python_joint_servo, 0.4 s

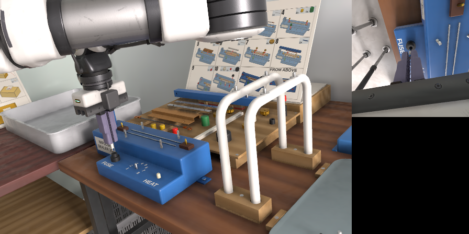R joints 52 89 -98 140 -96 85 2, 536 96 61, 0 1 -100, 100 -6 0, 4. Torso joints 658. Base. Camera 113 -473 328, 71 62 -33, 60 -78 -15
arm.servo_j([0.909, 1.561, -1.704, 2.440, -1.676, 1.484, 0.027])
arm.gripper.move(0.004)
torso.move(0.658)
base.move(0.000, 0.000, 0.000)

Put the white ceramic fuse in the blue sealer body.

arm.servo_j([0.903, 1.554, -1.723, 2.433, -1.695, 1.476, 0.027])
arm.gripper.move(0.000)
